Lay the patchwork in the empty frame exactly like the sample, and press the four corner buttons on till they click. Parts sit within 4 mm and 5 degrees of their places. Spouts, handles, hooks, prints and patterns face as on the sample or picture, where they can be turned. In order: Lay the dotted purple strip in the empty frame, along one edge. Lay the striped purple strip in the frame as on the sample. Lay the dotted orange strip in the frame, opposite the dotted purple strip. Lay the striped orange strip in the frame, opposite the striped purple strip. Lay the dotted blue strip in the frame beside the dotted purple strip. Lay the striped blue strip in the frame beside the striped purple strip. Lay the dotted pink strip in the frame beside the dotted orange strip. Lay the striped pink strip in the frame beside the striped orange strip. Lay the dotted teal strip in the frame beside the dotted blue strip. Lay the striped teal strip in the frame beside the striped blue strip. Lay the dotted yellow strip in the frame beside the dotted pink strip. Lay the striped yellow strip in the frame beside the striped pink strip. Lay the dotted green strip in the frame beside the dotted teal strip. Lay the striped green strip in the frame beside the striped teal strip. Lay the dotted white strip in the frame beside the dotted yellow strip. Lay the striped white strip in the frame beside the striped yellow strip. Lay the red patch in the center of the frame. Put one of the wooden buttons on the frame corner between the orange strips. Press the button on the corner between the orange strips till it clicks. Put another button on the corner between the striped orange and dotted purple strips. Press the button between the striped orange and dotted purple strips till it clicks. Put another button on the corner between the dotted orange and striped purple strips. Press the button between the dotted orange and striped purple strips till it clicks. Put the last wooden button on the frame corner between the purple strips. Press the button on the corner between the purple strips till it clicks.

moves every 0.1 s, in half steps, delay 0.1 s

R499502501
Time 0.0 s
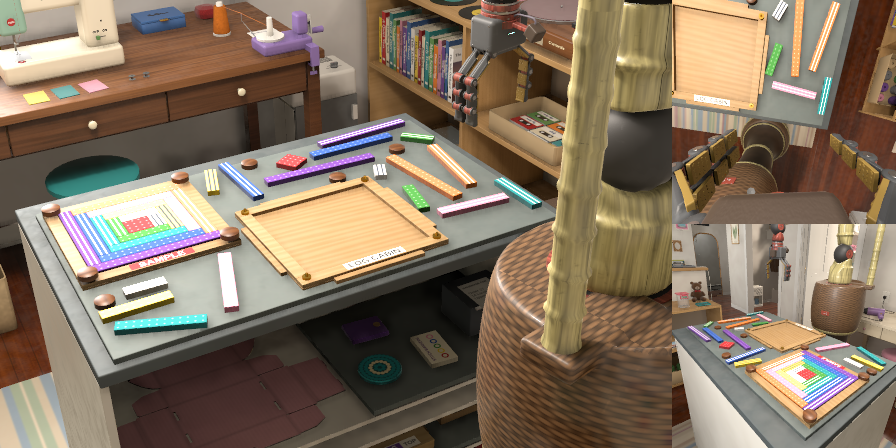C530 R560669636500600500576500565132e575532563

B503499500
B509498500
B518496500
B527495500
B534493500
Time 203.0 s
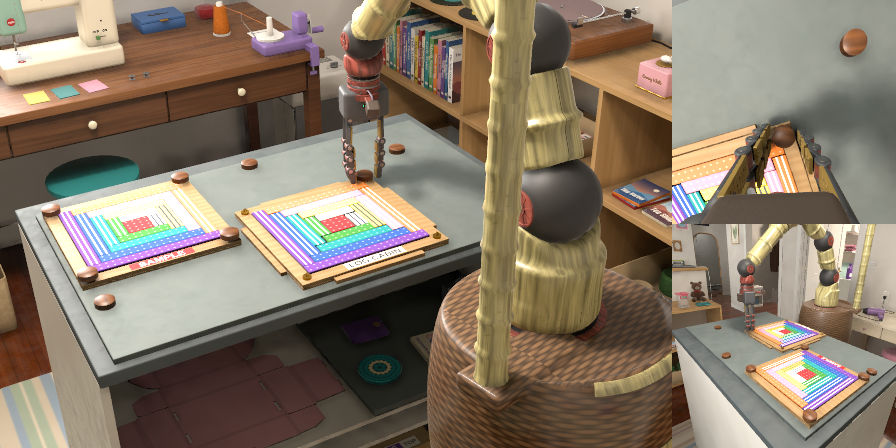C530 R503719683499600499597501524043e539585612

R497482503
R497484503
hold
hold
hold
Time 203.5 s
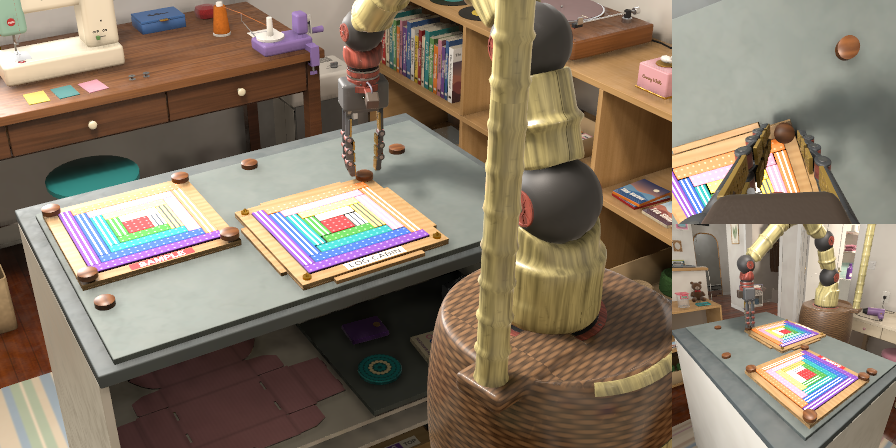C530 R503715683499600499597501524043e539583610

hold
R499502501500500500460
R499502501500500500460
R499502501500500500460
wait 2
R499504501500500500460
R499504501500500500464
hold
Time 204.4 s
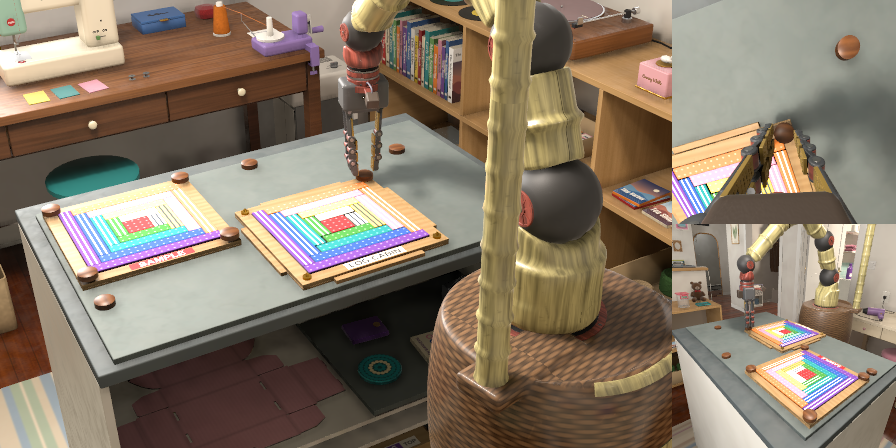C530 R503715683499600499597501524028e539583610

hold
hold
hold
hold
hold
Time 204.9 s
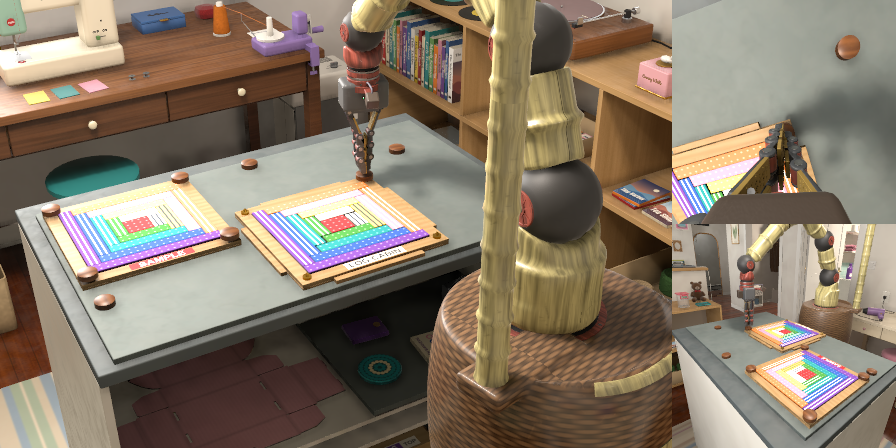C530 R503715683499600499597501524000e539583610

R499510501
R499516501
R500522500
R499524501
R499530501
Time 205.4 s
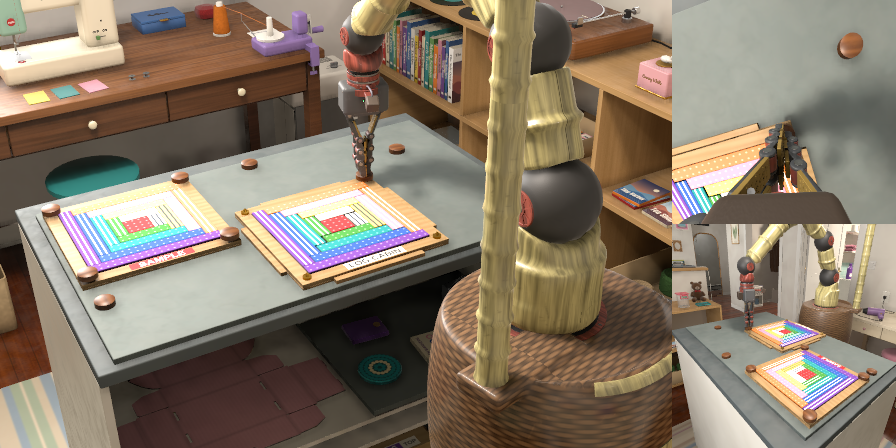C530 R503717683499600500597501524000e539584611

R499540501
R499546501
R499552501499500499500
R499554501
hold
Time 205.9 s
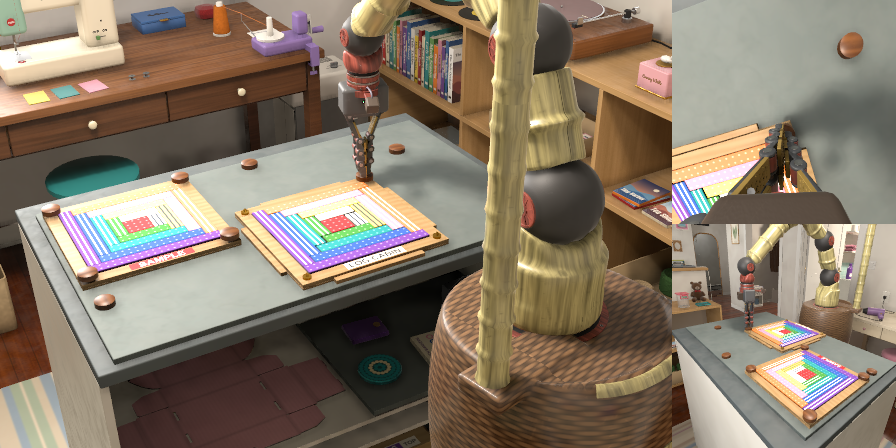C530 R503717683500600500597500524000e538585612

hold
R500562500
R500568500
R499506504
hold
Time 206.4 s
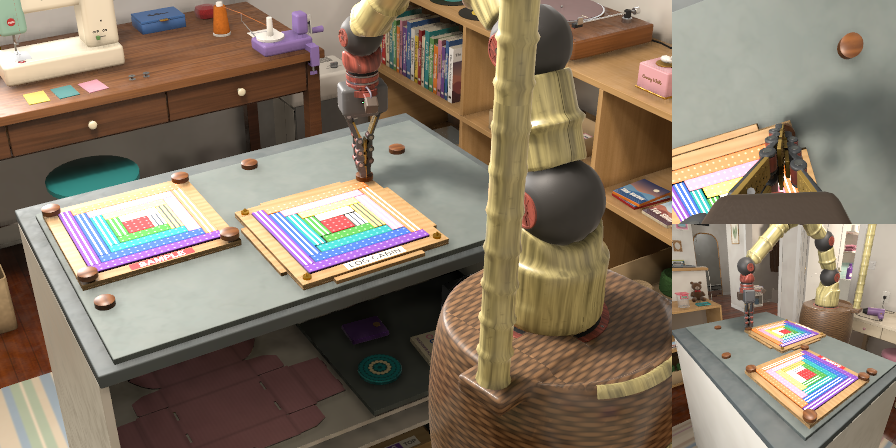C530 R503717683501600499597500524000e538585612

hold
hold
hold
R504502493500500500537
R507498490500502500500
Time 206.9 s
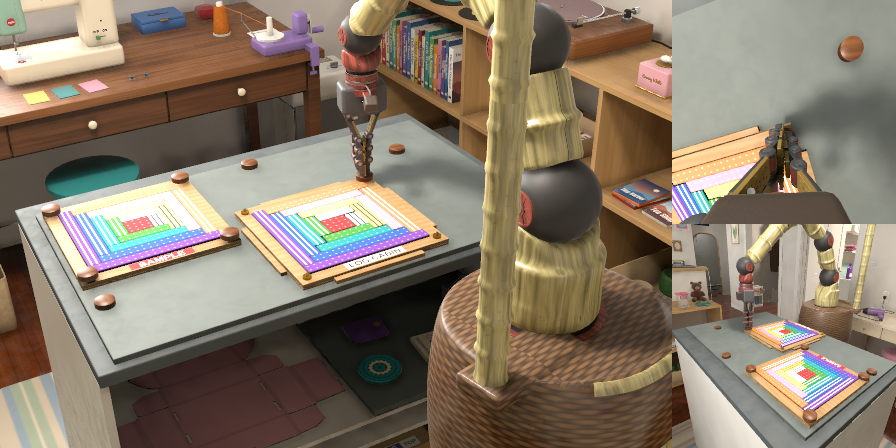C530 R502717684500600500597500524000e538584612

R506498492
hold
R499504501
hold
hold
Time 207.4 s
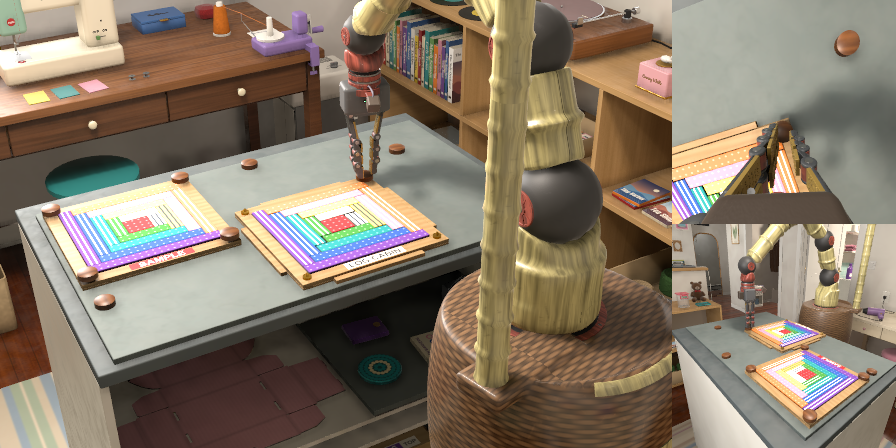C530 R504716682500600500597500523022e539583610

hold
hold
hold
hold
R499510501
R499518501
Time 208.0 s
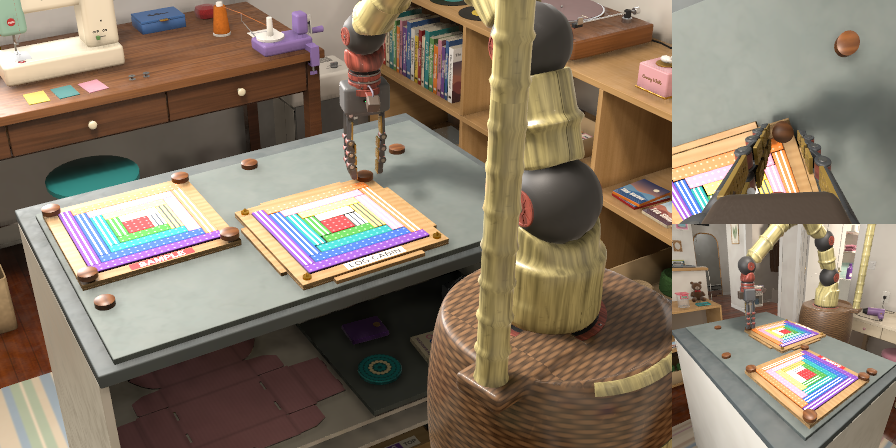C530 R504717682500600500597500523043e539583610

R499520501
R499516501
R499510501
hold
hold
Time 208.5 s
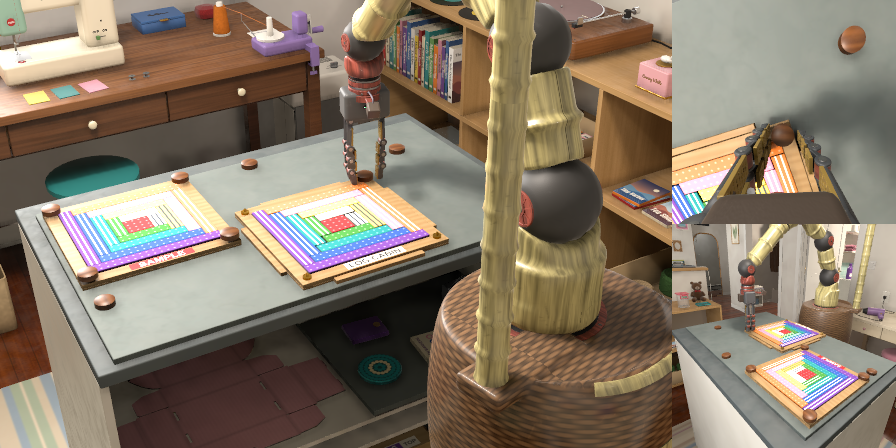C530 R504720682500600500597500523043e539584611

hold
hold
hold
R497504500
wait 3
R499502501499500499487
hold
R499504501
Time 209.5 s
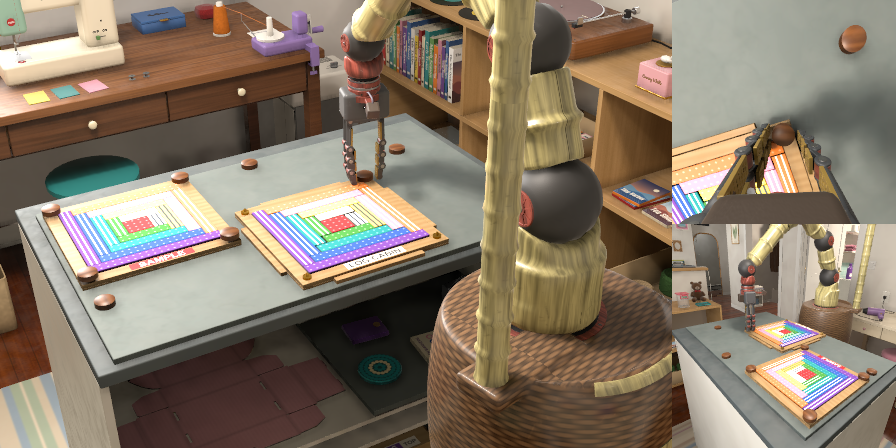C530 R503720682500600499597500523043e539584611

hold
hold
hold
hold
hold
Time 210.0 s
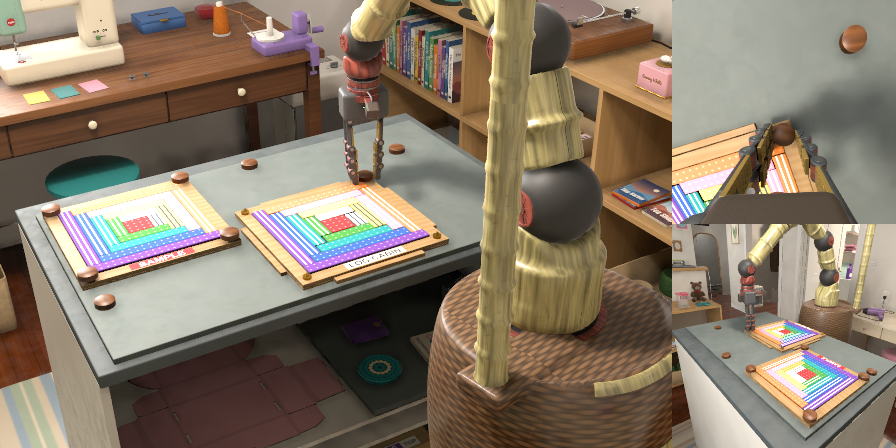C530 R503720682500600499597500523035e538585612

R501504501500500500494
hold
R501502501
R499498501
R499496501
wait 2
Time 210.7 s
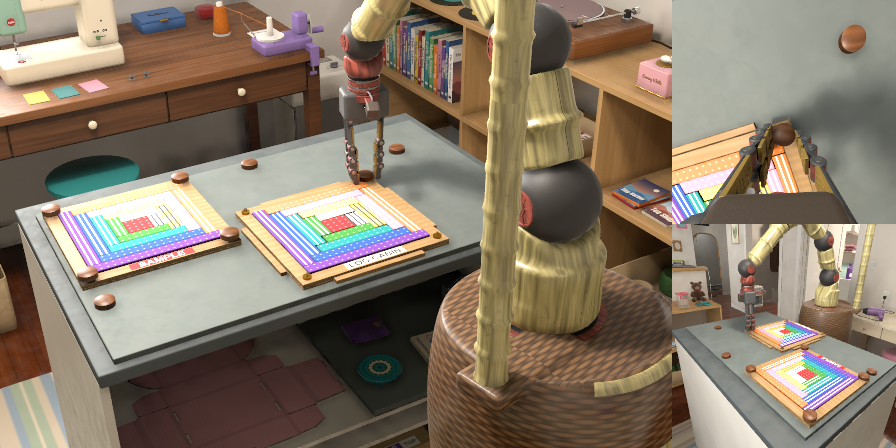C530 R504719682500600499597500523035e539584611

hold
R499504501500500500511
R499506501
hold
hold
R499504501
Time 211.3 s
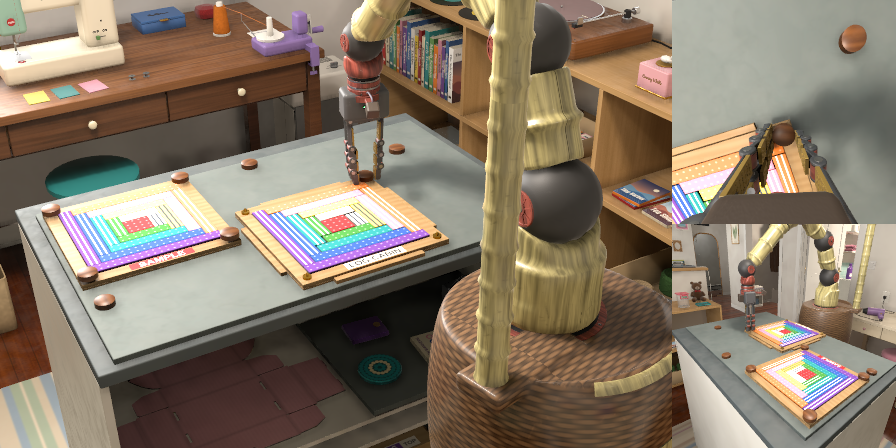C530 R503720682500600499597500523036e539584611

R500502503
R501484504
R505464511
R511462528
R520474547
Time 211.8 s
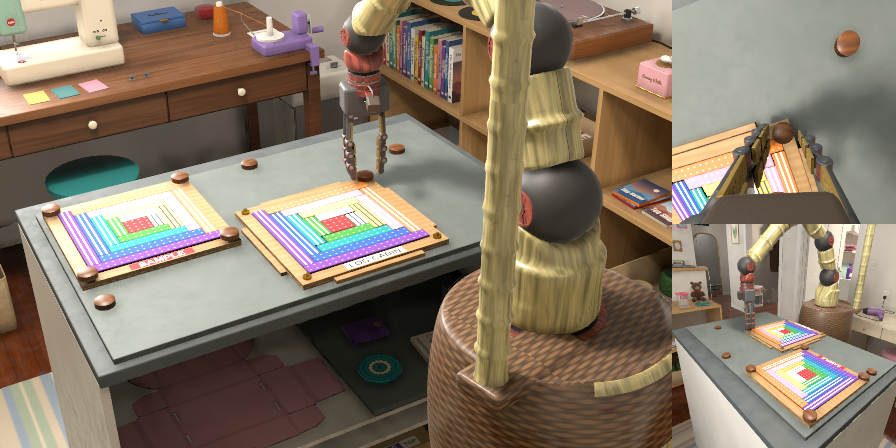C530 R504714683500600500597500523046e540582610

R528490567
R535498583
R541506591
R543506597
R542510593
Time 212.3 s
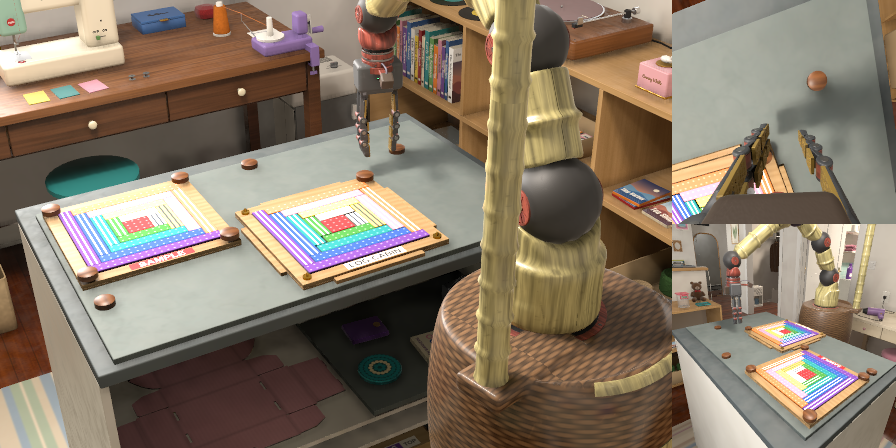C530 R512712700500600499597500523046e543588619

R537514584
R528522567
R520530550
R511532528
R504528516
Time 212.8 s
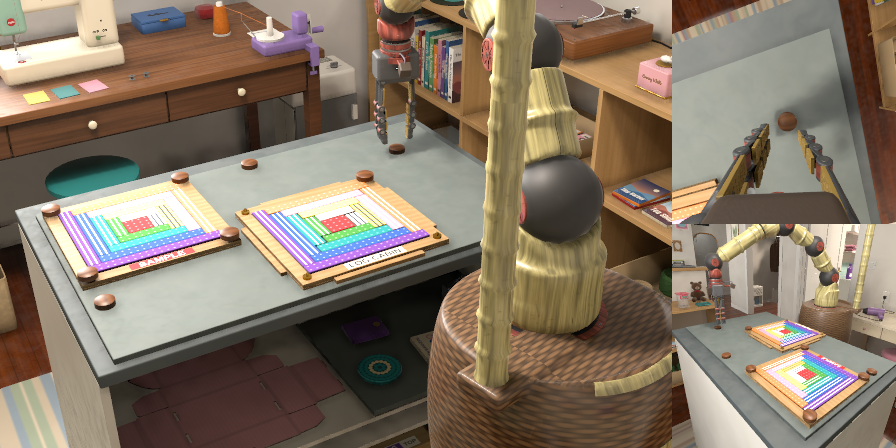C530 R521715720500600498597500523046e546599632

R500516506
hold
R497502500501500499500
hold
hold
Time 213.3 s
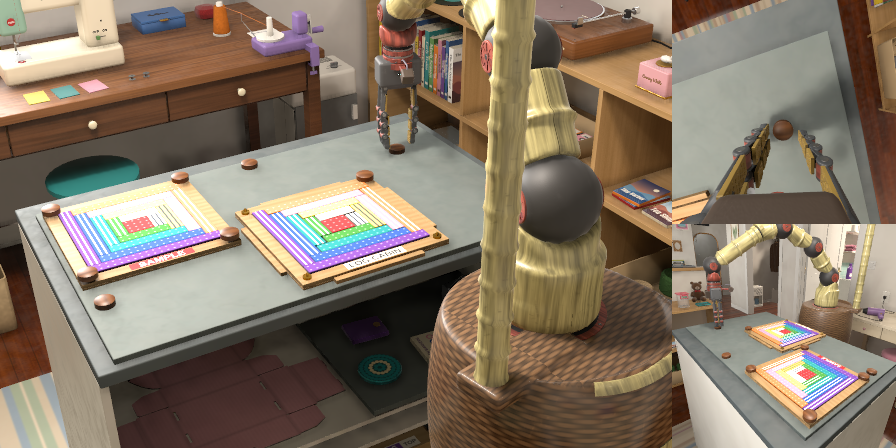C530 R522719722500600499597500523046e546602634

hold
hold
R496510504
R494516506
R494520506
R497516503
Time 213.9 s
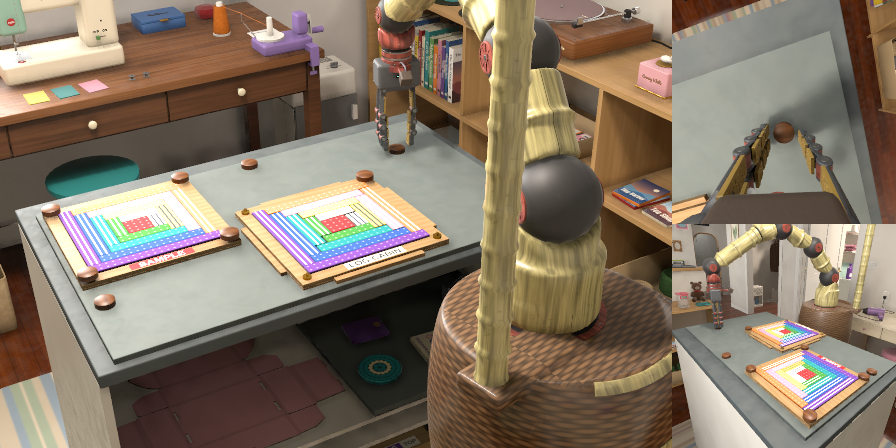C530 R521721722501600499597500523046e546603635

R497518500
R497518500
hold
hold
hold
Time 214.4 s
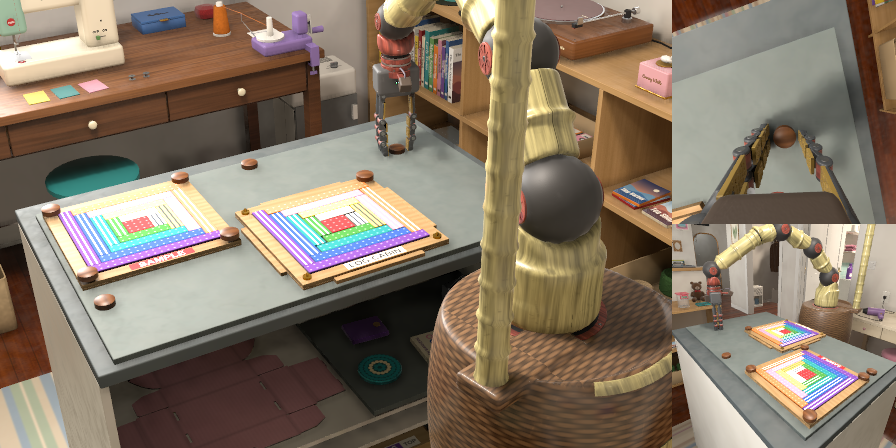C530 R521723723501600499597500523046e545605636

hold
R500504500500500500478
hold
hold
R497502500
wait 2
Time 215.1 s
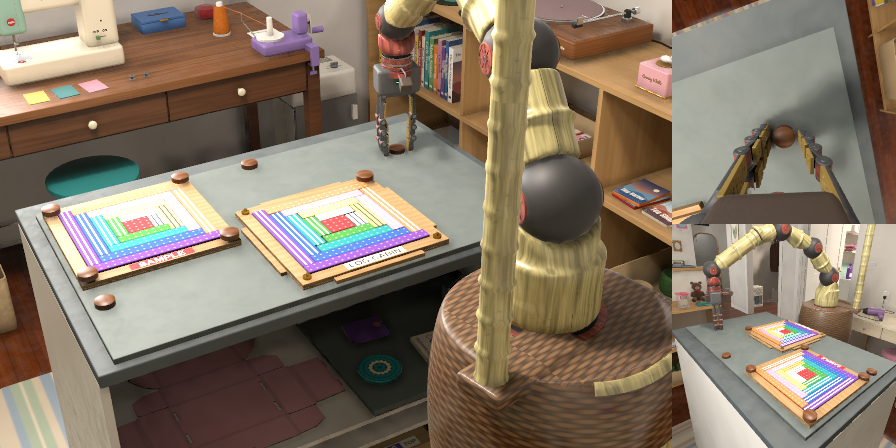C530 R521723722500600499597500523043e545605636

hold
hold
hold
hold
R497500500
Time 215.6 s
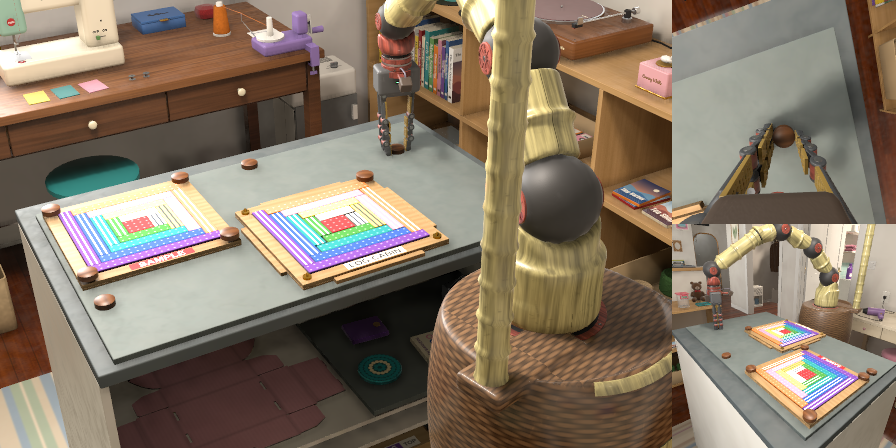C530 R521723722500600499597500523034e545604636

R499482496
R499462490
R503452472
R505458451
R508466428
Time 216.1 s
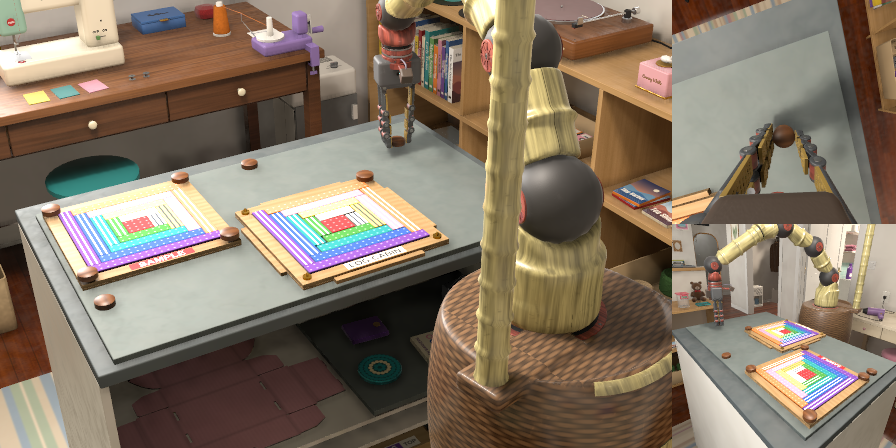C530 R522717720500600500597500523034e546599632

R510472412
R513486401
R513496396
R512504394
R512502394
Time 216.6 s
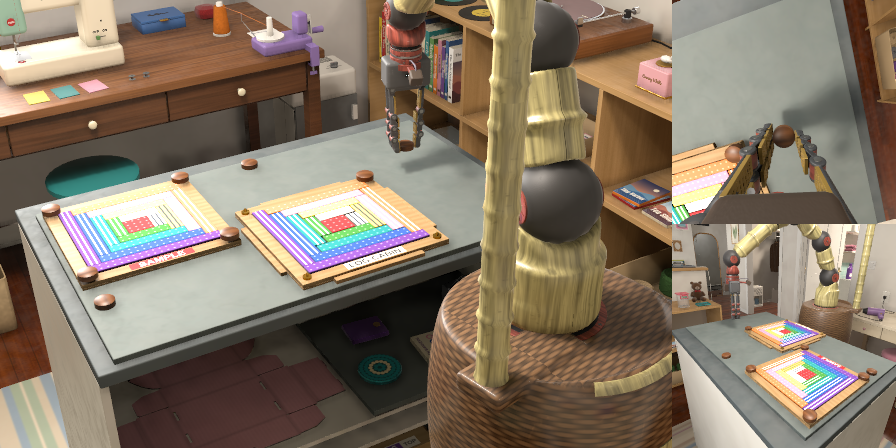C530 R525711697500600500597500523034e550583615

R513502396
R513502396
R513504396
R513504396
R513504396
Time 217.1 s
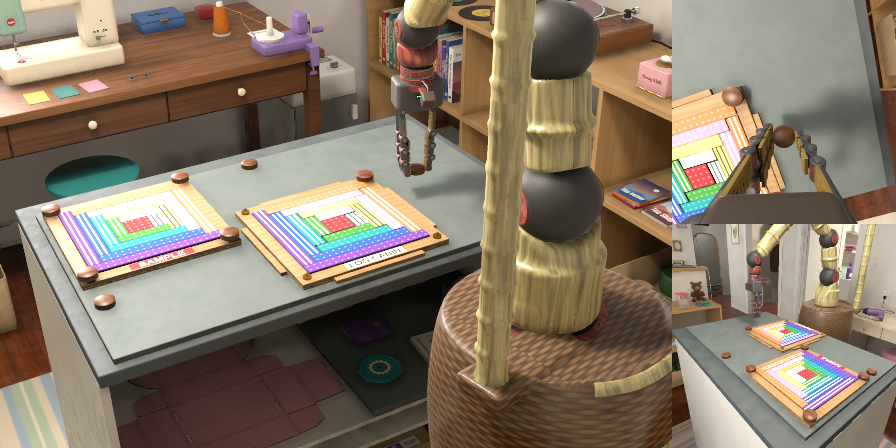C530 R529711669500600500597500523034e553572596

R515502397
R515502397
R515502397
R513504401
R512506411
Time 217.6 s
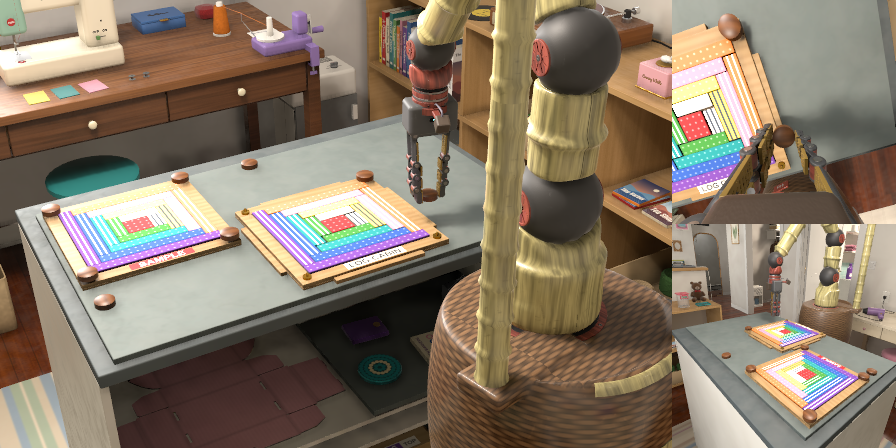C530 R533710642501600500597499523034e558565577

R507514429
R507522449
R505526470
R502524487
R499516496
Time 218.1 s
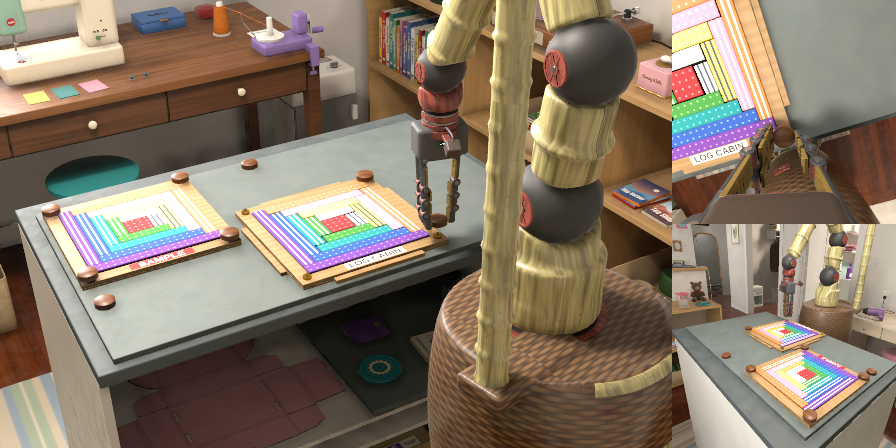C530 R536714624501600500597499523034e561563567

hold
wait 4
R500504503
hold
hold
hold
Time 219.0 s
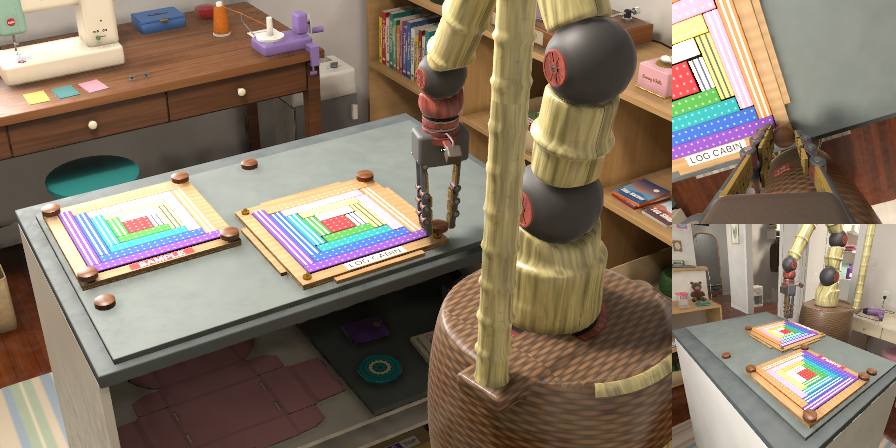C530 R536716624501600500597500523034e560564569

R499508504
R499514504
R499516504
R500514503
R499514501
R499514501
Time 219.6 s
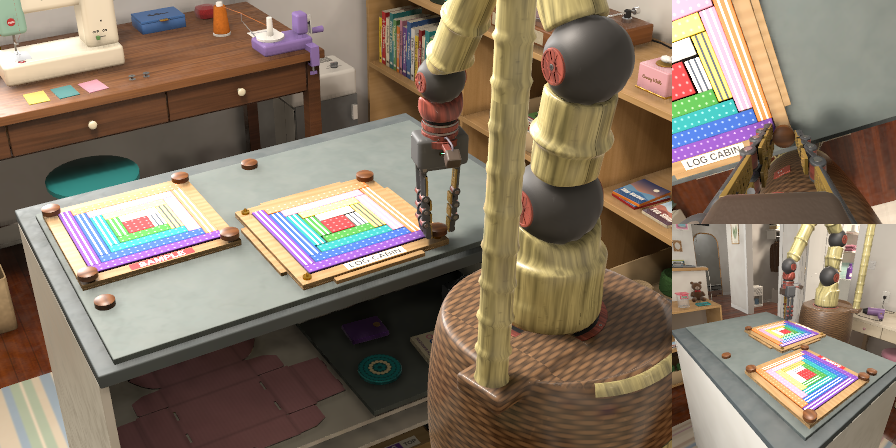C530 R536718624501600499597500523034e560565571

R500512503
R500506503
hold
hold
R500506503500500500510
R500506503500500500509
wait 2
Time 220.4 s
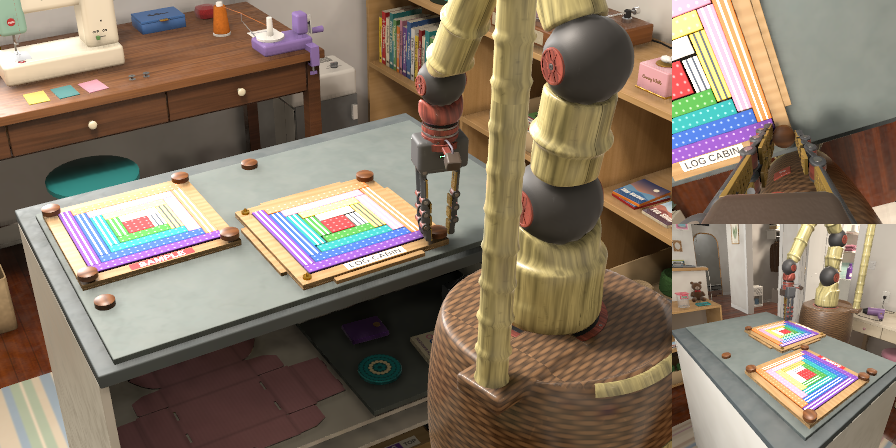C530 R536719624500600500597500523035e559565572

hold
hold
R499498501
R499490501
R499484501
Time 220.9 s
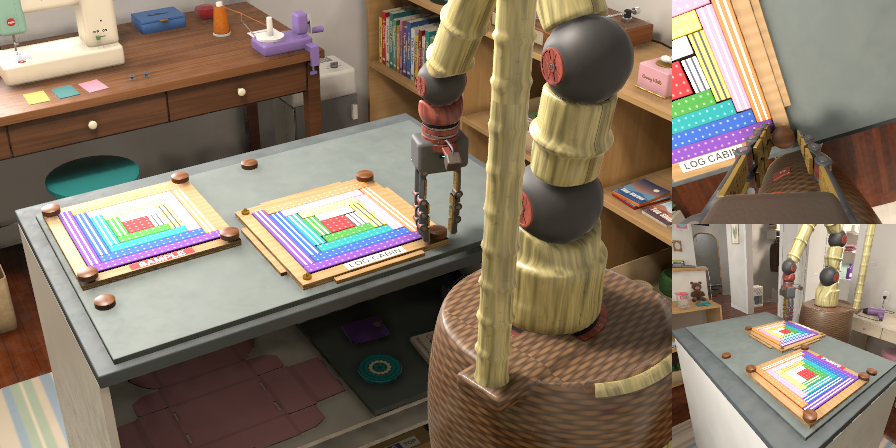C530 R536719624500600500597500523043e559565572

R499482501
R499488501
hold
hold
hold
R500502503499500501460
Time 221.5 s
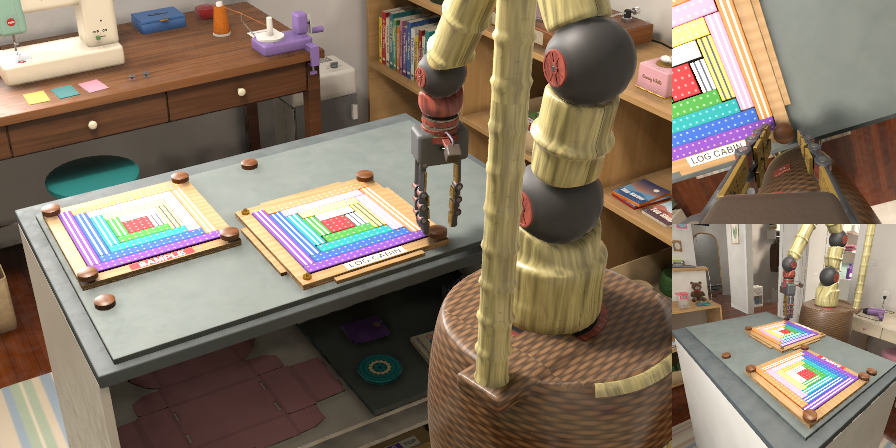C530 R536715624500600500597500523043e560564569

R500502503499500501460
R499502501500500500460
hold
hold
R500504503500500500461
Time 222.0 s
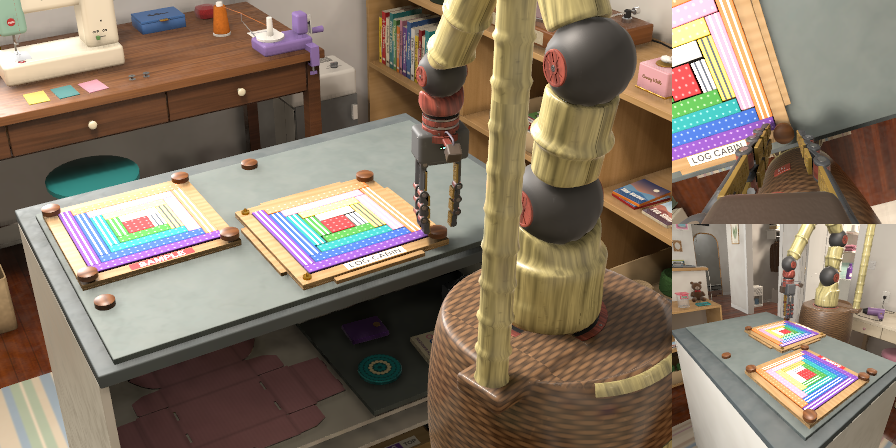C530 R536715624500600499597500523039e561564568

hold
hold
R499502501
hold
hold
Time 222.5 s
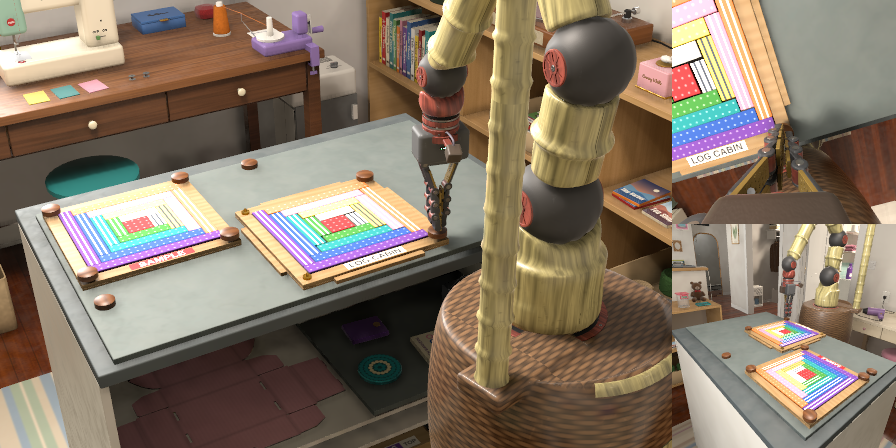C530 R536715624500600500597500523000e561564569

hold
R499506501
R499512501
R499518501
R499520501
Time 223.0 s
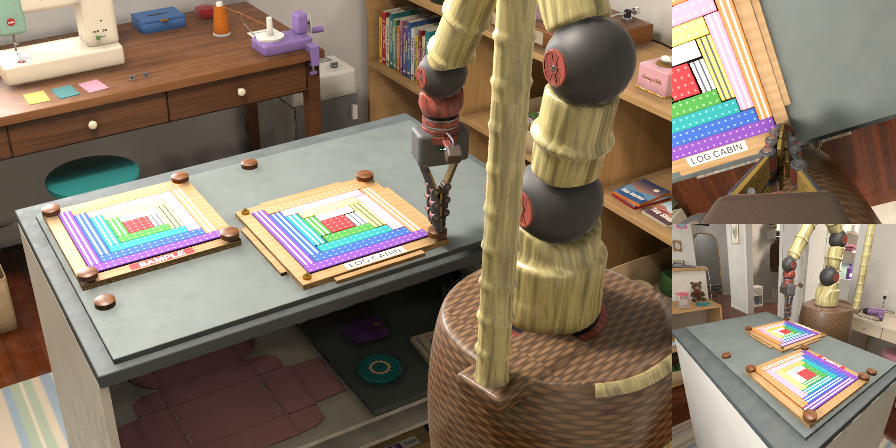C530 R536716624500600500597500523000e560564569

R499522501
R500530503
R500538503
R500544503
R499548501
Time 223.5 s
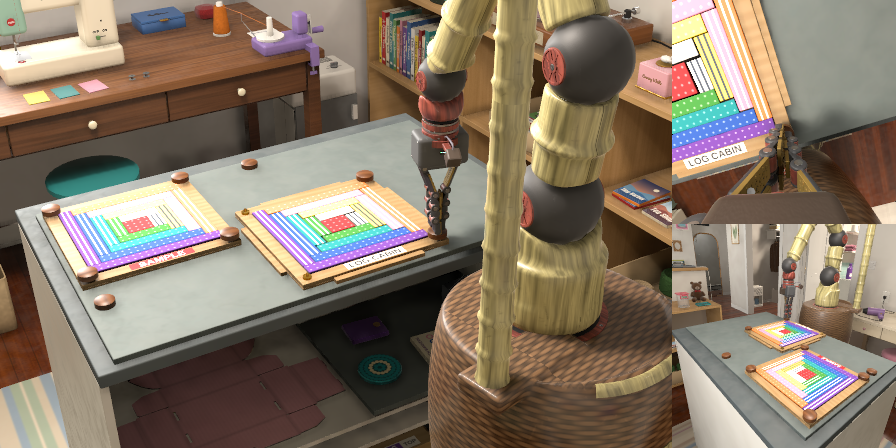C530 R536717624500600499597500523000e560564571

hold
R499504504
hold
hold
hold
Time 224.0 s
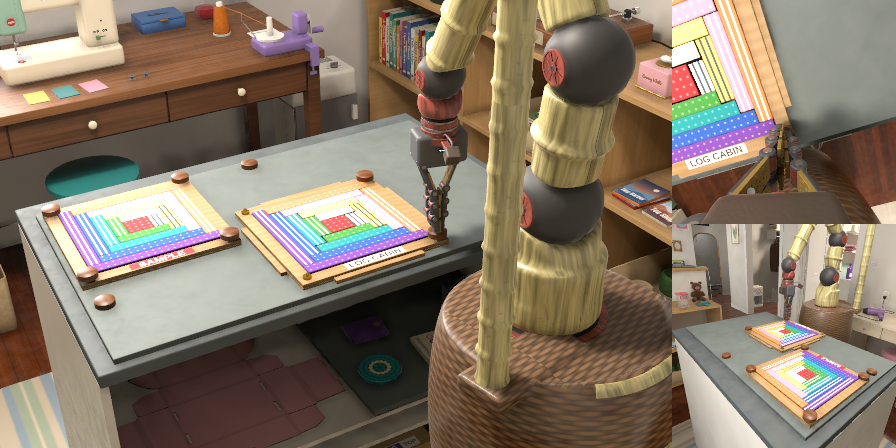C530 R535717625500600499597500523000e560565571

hold
R500500500500500500537
R503496500
R501494501
hold
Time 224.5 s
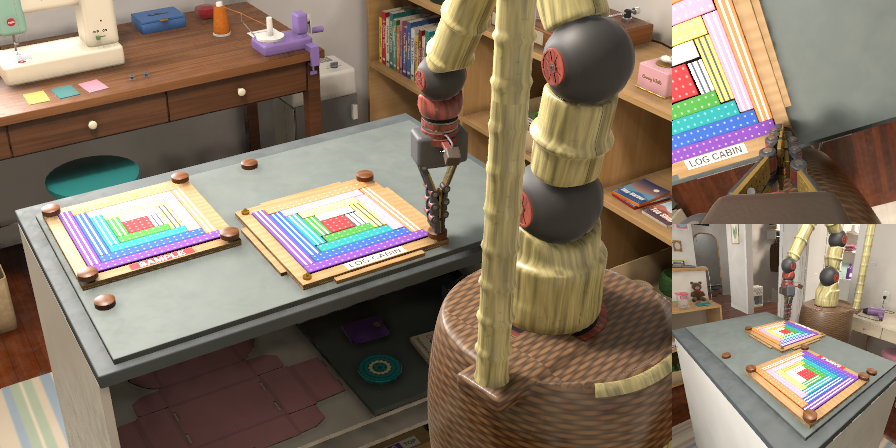C530 R536717625500600499597500523000e560564570

R499502501
hold
hold
hold
hold
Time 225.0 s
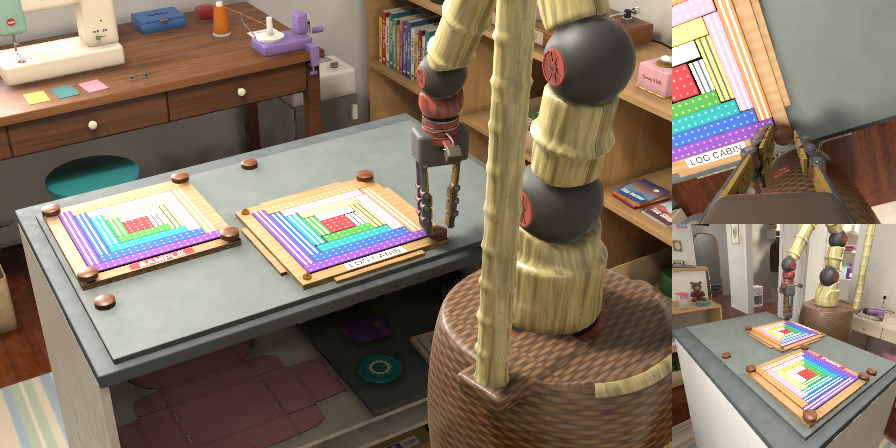C530 R536716625500600500597500523037e560564569

hold
R499510501
R499516501
R499520501
R499516501
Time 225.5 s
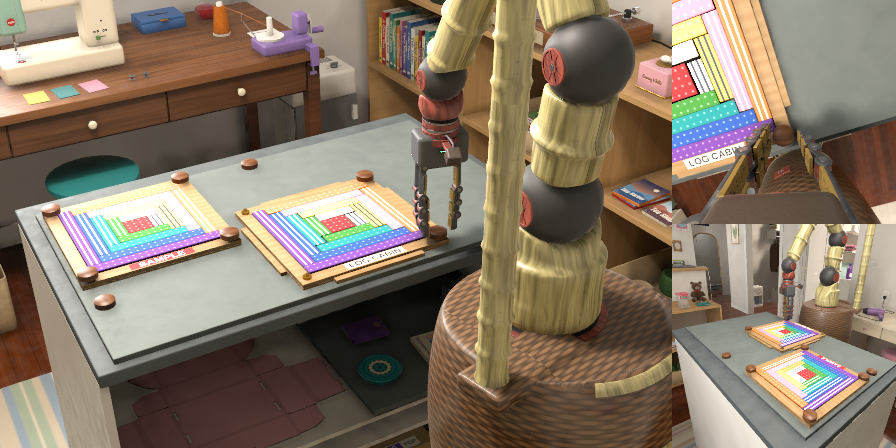C530 R536717625500600500597500523043e560564571

R499512501
hold
hold
R500502503
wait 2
R499504501500500500487
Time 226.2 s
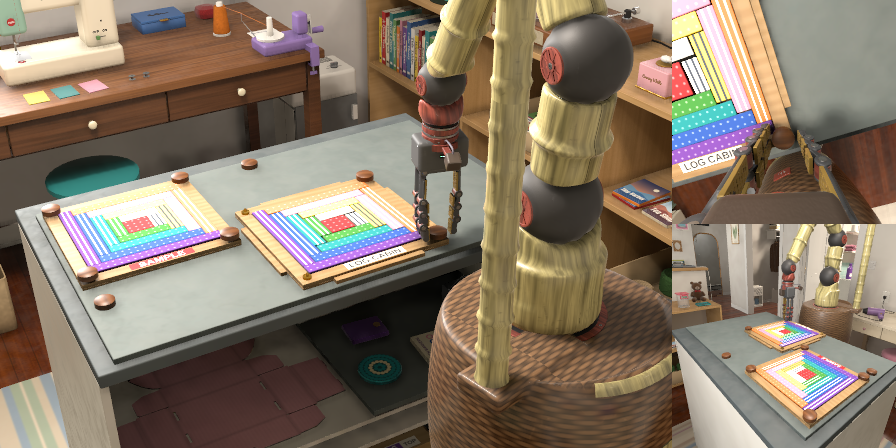C530 R536719625500600500597500523043e559565572

hold
hold
hold
hold
hold
hold
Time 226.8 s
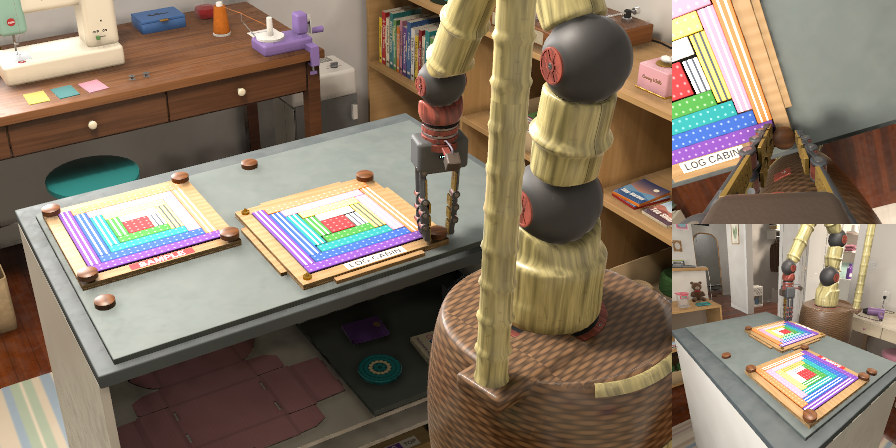C530 R535719625500600500597500523035e559565572

R501502501500500500494
R501500501
R500496503
hold
R500496503
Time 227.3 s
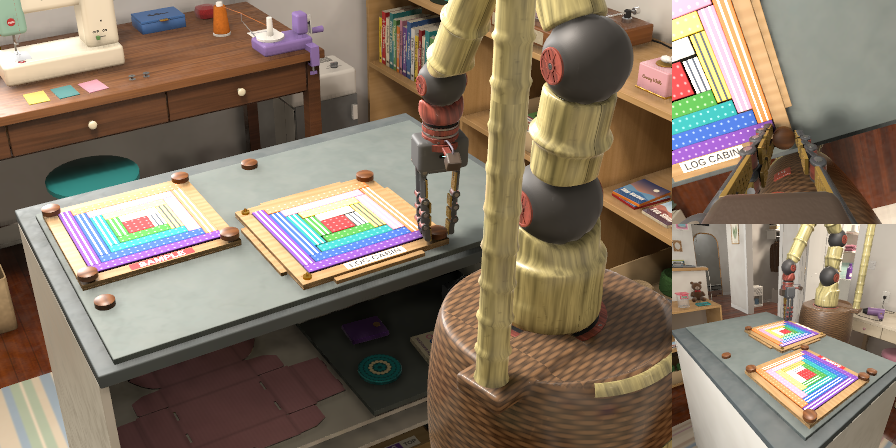C530 R535719625500600500597500523035e559565572

hold
hold
hold
R500502503500500500511
R500506503
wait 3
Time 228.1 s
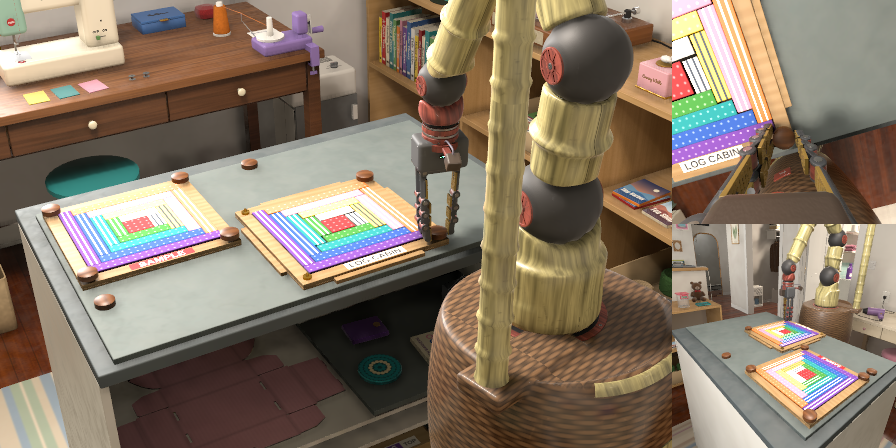C530 R535719625500600500597500523036e559565572

R499500501
R496482504
R490464510
R475462524
R460476536
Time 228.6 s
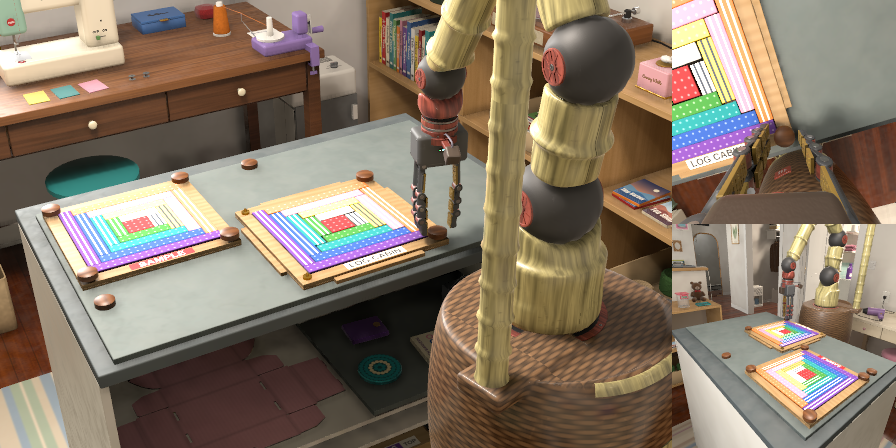C530 R535715625500600500597500523046e560564569

R442490553
R429500562
R421502571
R418504573
R418502576
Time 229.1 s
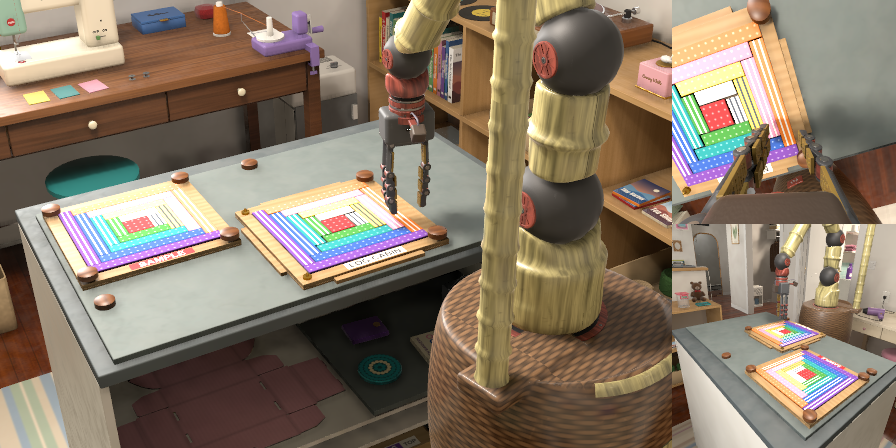C530 R520711638501600499597500523046e553566579

R417504575
R417502575
R417504575
R418504576
R417502575
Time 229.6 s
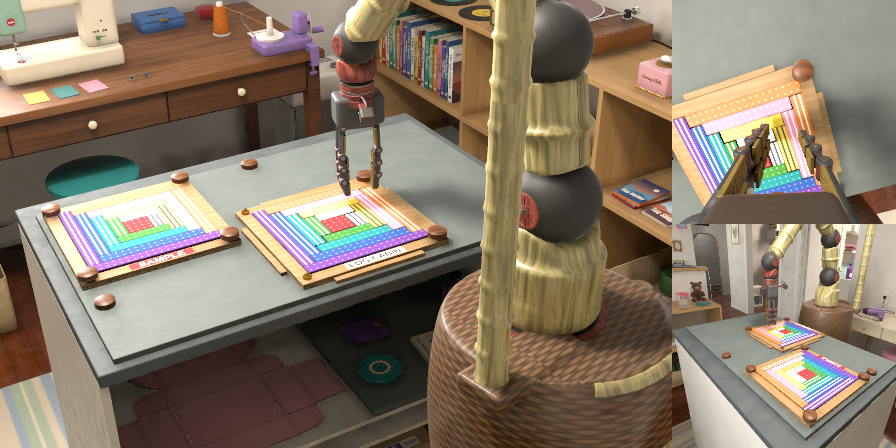C530 R498711658501600499597500523046e540574594

R417502575
R417502575
R417504575
R417504575
R418504576
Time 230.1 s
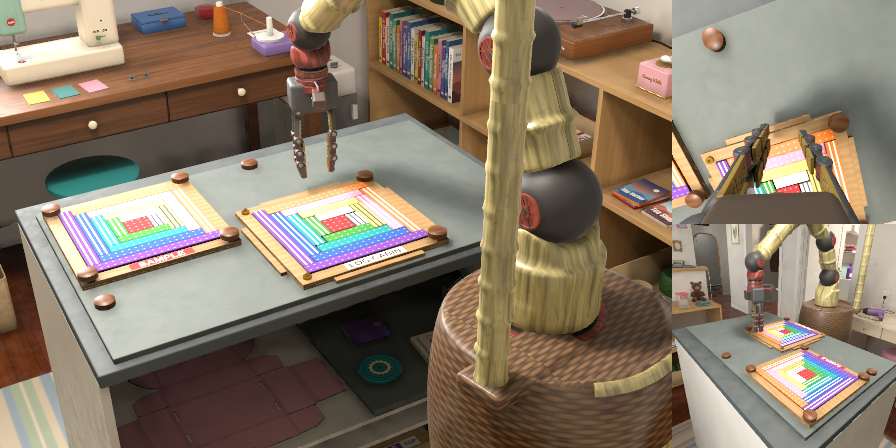C530 R477711677501600499597500523046e527586607

R418504576
R417504575
R418506573
R424510571
R429514565
